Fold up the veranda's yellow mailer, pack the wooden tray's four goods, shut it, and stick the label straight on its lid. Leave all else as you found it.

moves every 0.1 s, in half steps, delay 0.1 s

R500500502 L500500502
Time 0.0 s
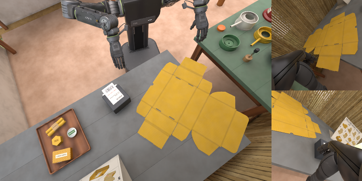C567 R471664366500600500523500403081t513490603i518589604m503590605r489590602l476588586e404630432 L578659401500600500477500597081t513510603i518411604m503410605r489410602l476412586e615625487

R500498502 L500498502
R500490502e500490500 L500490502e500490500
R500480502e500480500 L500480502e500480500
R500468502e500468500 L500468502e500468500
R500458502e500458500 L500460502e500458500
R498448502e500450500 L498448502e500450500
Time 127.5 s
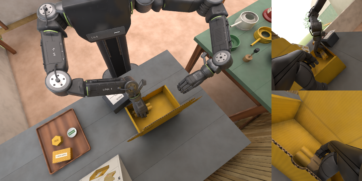C567 R499693299500600500549500413036t513513605i518562606m504562606r490561602l477557592e415624313 L553664323476597489587526542053t512493604i518428605m503428605r489428602l477426592e581615407

Rt500499500m500501500r500502500l500502500
R498502502t500499500i500502500m500502500r500503500l500503500
Rt500498500i500502500m500503500r500503500l500503500
Rt500495500i500507500m500506500r500507500l500507500
Rt500496500m500506500l500512500
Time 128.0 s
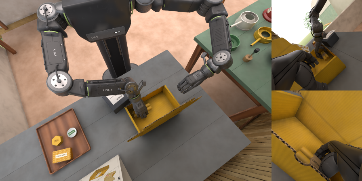C567 R499694300500600500549500413042t513510605i518564606m504565606r490565602l477560592e415626313 L553665323476596489587526542053t512493604i518428605m503428605r489428602l477426592e581615407

Rt500499500l500509500
Rt500501500
Rl500503500
Rt500501500
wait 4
R496500500
hold
hold
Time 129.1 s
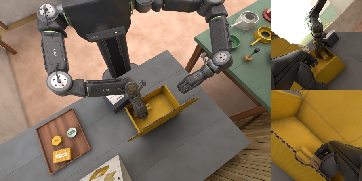C567 R499694299500600500549500413049t513508605i518570606m504570606r489570602l477572592e415626313 L553665323476596489587526542053t512493604i518428605m503428605r489428602l477426592e581615407

hold
R498456502
R496410500
R494376498e484430486
R488370496m500501500r500501500e476420485
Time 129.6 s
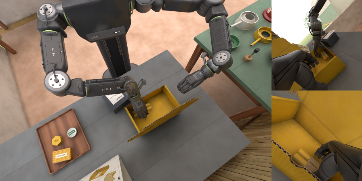C567 R498688299500600500549500413049t513508605i518570606m504570606r490570602l477572592e414623312 L553665323476596489587526542053t512493604i518428605m503428605r489428602l477426592e581615407

R476394489
R458426479t500497500i499503500m500503500r500503500l500503500e454442491
R425458460500502500500t500495500i499505500m500505500r500505500e428458494
R391480444500504500500t500497500i500503500m500503500r500503500e398468498
R364492429500506500500t500494500i500506500m500506500r500506500l500505498
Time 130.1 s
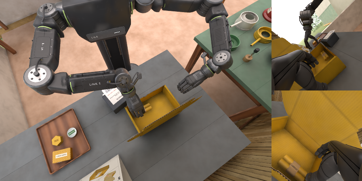C567 R492667296500600500549500413054t513506605i517573606m504573606r489573602l477575592e405609310 L553664323476596489587526542053t512493604i518428605m503428605r489428602l477426592e581615407

R352496423500508500500t500496500i500504500m500504500r500504500l500504499
R348500421500510502500t500496500i500504500m500504500r500504500l500504498
R346506421500510502500e379498533
R346514423502512502500e389496540
R346518423500514500500e401498542
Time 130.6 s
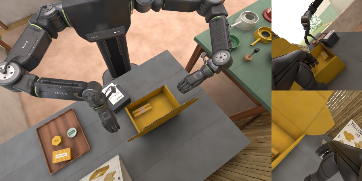C567 R461666279500600500544500410066t513500605i518579606m504579606r489579602l477578591e377607314 L553664323476596489587526542053t512493604i518428605m503428605r489428602l477426592e581615407

R348522423500516500500
R346526423500516500500
R346526423500516500500
R346526423498516500500e449506535
R348528423498516502500
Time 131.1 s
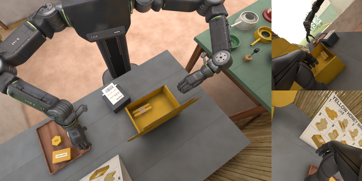C567 R428671261500600501534500406067t513500605i518579606m504579606r489579602l478578591e358608323 L553664323476596489587526542053t512493604i518428605m503428605r489428602l477426592e581615407

R350534423498518502500
R352544425500518502500
R362552429500516500500
R403540452498512500500
hold
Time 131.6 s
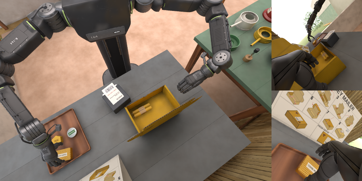C567 R396680244500600501522501402067t513500605i518579606m504579606r489579602l478578591e353611327 L553664323476597489587526542053t512493604i518428605m503428605r489428602l477426592e581615407

R486506494
hold
hold
R500526504500498500500t500498500i500501500m500502500r500502500l499504499
R498550508e508514496
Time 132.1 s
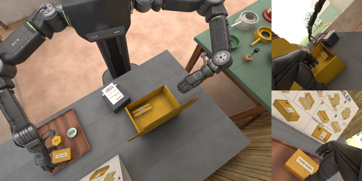C567 R389682241500600500519500402067t513500605i518579606m504579606r489579602l478578591e353613327 L553664323476597489587526542053t512493604i518428605m503428605r489428602l477426592e581615407

R498564508500498500500r500501500e514522490
R500556506e514522490
R500538504e510518494
Re506506496
hold
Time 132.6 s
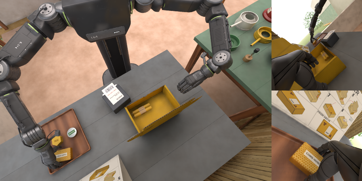C567 R389693242500600500520500402070t513498605i518580606m504581606r489581602l477581589e355617326 L553664323476597489587526542053t512493604i518428605m503428605r489428602l477426592e581615407

Rt500502500m500498500r500498500
Rt500507500i500494500m500493500r500492500l500495502
Rt500511500i500490500m500489500r500489500l500492503
Rt500510499i500491499m500489499r500489500l500492502
Rt500509499i500491499m500495499r500496500l500493501
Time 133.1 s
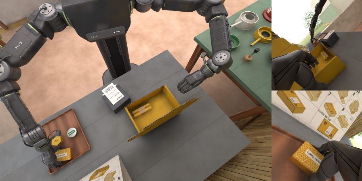C567 R389693242500600500520500402058t513504605i518574606m504574606r489574602l477577591e356617326 L553664323476597489587526542053t512493604i518428605m503428605r489428602l477426592e581615407

Rt500503500i500502500m500500499r500500499l500497500
Rt500511500i500500501m500500499r500500499
Rt500518499i500496500m500497499r500498500
R500492502t500518499i500492500m500495500l500499500
R500460500t500518498i500490499m500492499
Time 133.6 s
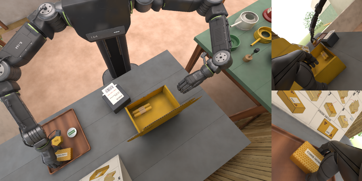C567 R389693242500600500520500402054t514507604i518573606m504573605r489572602l477572592e356617326 L553664323476597489587526542053t512493604i518428605m503428605r489428602l477426592e581615407

R500430500t499518498
R500434502m500493499l500498500
R500460504t499519498
hold
hold
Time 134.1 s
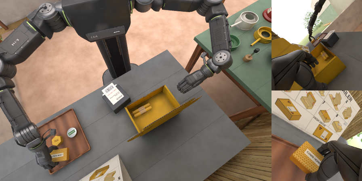C567 R389683242500600500520500402053t514506605i518572605m503572605r489571602l477570592e353613327 L553664323476597489587526542053t512493604i518428605m503428605r489428602l477426592e581615407

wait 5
Rt498519498l501498500
hold
hold
R547472525500494500500
R593448550500488500500
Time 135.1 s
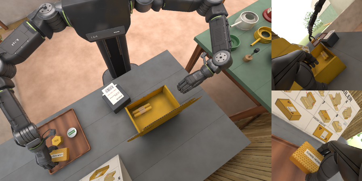C567 R389683242500600500520500402053t513506605i518572605m503572605r489571602l477570591e353613328 L553664323476597489587526542053t512493604i518428605m503428605r489428602l477426592e581615407

R631440569500484500500e500472498
R644448577500484500500e514474486
R650462579500484500500
R652470581500484500500
R652472581502484500500
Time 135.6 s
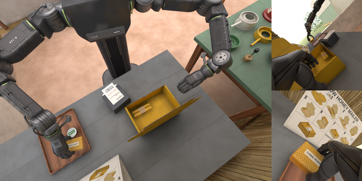C567 R415673255500600499530499405053t513506605i518572605m503572605r489571602l477570591e354608326 L553664323476597489587526542053t512493604i518428605m503428605r489428602l477426592e581615407

R652472581502484498500e563490457
R652472581502486498500t498519498m501494500r501497500l499497501e577488454
R652474581500486498500e587490454
R652480581500486500500e603494454
R652486581500488500500l501499500e613500456
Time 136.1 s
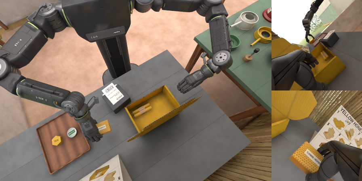C567 R448668272500600500540500408053t513506605i518572605m504572605r490571602l476570592e368607317 L553664323476597489587526542053t512493604i518428605m503428605r489428602l477426592e581615407

R652492583500490500500e625502463
R652498583500490498500e633508473
R650502583500492498500e640506481
R650504583500494498500
R648506583
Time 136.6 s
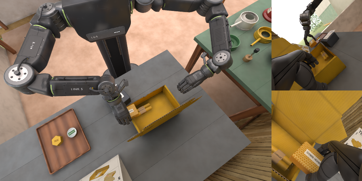C567 R481666290499600500547500412053t513506605i518572605m504572605r490571602l477571592e396607310 L553665323476597489587526542053t512493604i518428605m503428605r489428602l477426592e581615407

R646516583e650514519
R636542579500498498500e641530531
R620572571e621576543
R589604554e583628550
R557620535e551642553
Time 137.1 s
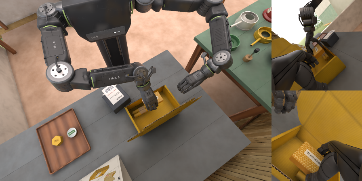C567 R513673307499600500549501413053t513506605i518572605m504572605r490571602l477571592e427614314 L553665323476597489587526542053t512493604i518428605m503428605r489428602l477426592e581615407

R526610519e521622546
R508584508t499514499i500494500m500495500r500498500l499499500e505588536
R498548504t500505500i500498500m500498500r500499500l500499500e498552520
R494524500t500499500i500501500m500501500r500501500l500501500
Rt500499500i500501500r500502500
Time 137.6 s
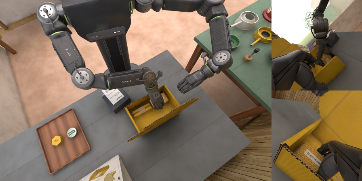C567 R521693312500600500549501413054t513505605i518572605m504572606r490572602l477571591e434637323 L553664323476597489587526542053t512493604i518428605m503428605r489428602l477426592e581615407

Rt500499500i500502500m500502500r500502500l501500500
Rt500498500i500503500m500503500r500503500l500503500
Rt499496500i500504500m500505500r500505500l500503500
Rt499495500l500505499
Ri500502500
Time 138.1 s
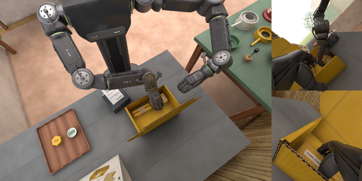C567 R520694311500600500549500413060t513503605i518576605m504576606r490576602l477574591e434638324 L553665323476596489587526542053t512493604i518428605m503428605r489428602l477426592e581615407

hold
hold
Rt500498499
hold
hold
hold
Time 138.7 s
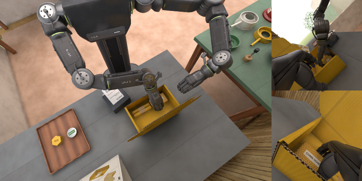C567 R520694311500600500549500413065t512500604i518578605m504578606r490578602l478577590e434638323 L553665323476596489587526542053t512493604i518428605m503428605r489428602l477426592e581615407

Rt500499500
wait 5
R494454500t500501500
R486408496
R460374479e463420453
R431372462e439382441
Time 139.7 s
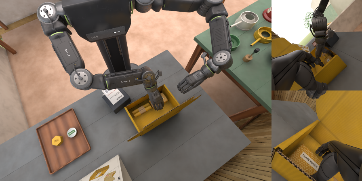C567 R520688311500600500549500413065t512500604i518578605m504578606r490578602l478577590e432635322 L553665323476596489587526542053t512493604i518428605m503428605r489428602l477426592e581615407

R395396444e405358438
R367426433t500499500i500502500m499501500r500502500l500501500e375366449
R346458427502498502500e357386467 Le500502500
R336476426t500498500i500502500m500502500r500503500l499503499e344424485
R329488430502496502500t500498500m500502500l499503499e334452502
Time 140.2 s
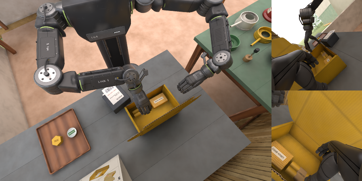C567 R498668299501600499549499413067t512500604i518579605m503579606r490579602l477579590e411610310 L553665323476596489587526542053t512493604i518428605m503428605r489428602l477426592e581615407

R327494434502494502500i500501500e332472518
R325502440502490502500e333486534
R325502444500490502500e335490550
R323510448500488500500e349496563
R323518450500486500500e360498573
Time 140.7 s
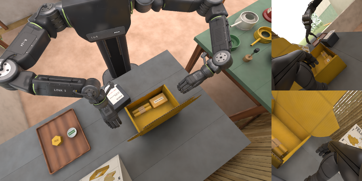C567 R461666285500600500554500416070t512498604i518581605m503581606r490581602l477582589e376603314 L553664323476596489587526542053t512493604i518428605m503428605r489428602l477426592e581615407

R325524452500484500500
R327526452500482502500
R327528452500482502500
R327526452500482500500
R327528452500482500500
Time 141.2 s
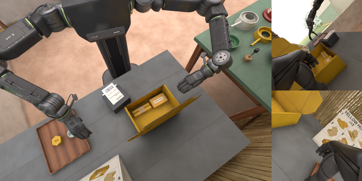C567 R424671274500600500564500423070t512498604i518581605m503581606r490581602l477582589e349604331 L553664323476596489587526542053t512493604i518428605m503428605r489428602l477426592e581615407

R329534452500482500500
R333546452500480502500
R345552457498482502500
R393540470498486500500
R444520487
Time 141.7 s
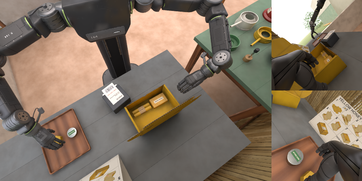C567 R387679263500600501574501433070t512498604i518581605m503581606r490581602l477582589e341610340 L553664323476597489587526542053t512493604i518428605m503428605r489428602l477426592e581615407

R484506498e502496498
hold
hold
hold
R502526504
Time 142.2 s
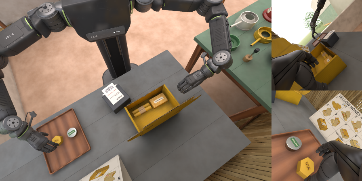C567 R380682261500600500576500435070t512498604i518581605m503581606r490581602l477582589e341611340 L553664323476597489587526542053t512493604i518428605m503428605r489428602l477426592e581615407

R502550506
R502564506
R500558504
R500538504
hold
